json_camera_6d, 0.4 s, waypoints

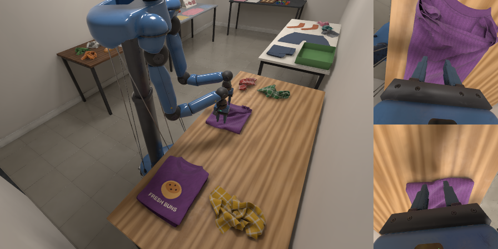R 238 -29 1306, 11 71 69, -91 -21 36, 38. L 298 -167 1449, 9 73 67, 94 16 -31, 41. Base. Camera 1798, -4 -73 -68
{"right": {"position": [0.238, -0.029, 1.306], "rotation": [-0.398, 0.670, -0.627, -0.910, -0.206, 0.359], "gripper": 0.038}, "left": {"position": [0.298, -0.167, 1.449], "rotation": [0.337, -0.659, 0.672, 0.937, 0.165, -0.308], "gripper": 0.041}, "base": [0.000, 0.000, 0.000]}

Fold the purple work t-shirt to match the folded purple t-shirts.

{"right": {"position": [0.274, -0.012, 1.284], "rotation": [0.015, 0.668, -0.744, -0.995, 0.086, 0.057], "gripper": 0.038}, "left": {"position": [0.279, -0.165, 1.448], "rotation": [-0.034, -0.660, 0.750, 0.995, -0.095, -0.039], "gripper": 0.038}, "base": [0.000, 0.000, 0.000]}
